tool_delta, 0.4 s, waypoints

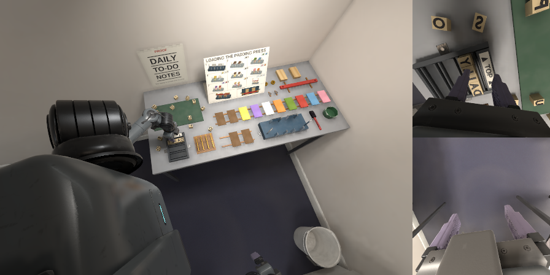R 219 783 -265, 0 100 0, 41 0 -91, 94. L -203 914 364, 0 100 0, 23 0 97, 46. Base. Head 66 69. Camera 1769, 0 93 36, 100 0 0

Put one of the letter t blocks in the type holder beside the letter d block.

R500500500 L456563502500500585500 B500500500
